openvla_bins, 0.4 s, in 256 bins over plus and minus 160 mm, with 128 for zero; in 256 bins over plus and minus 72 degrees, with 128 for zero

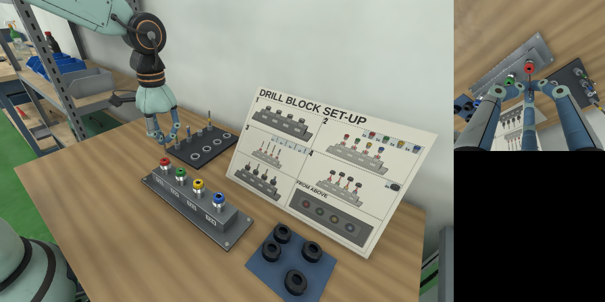R -172 -35 570, -1 81 59, 28 -56 78, 2, tips 0 -8 146, 8 5 146, -8 4 146. Base. Camera 481, 1 -80 -59

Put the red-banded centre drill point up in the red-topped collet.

124 133 130 128 128 128 0 128 128 128 128 128 128 128 128 128 128 128 128
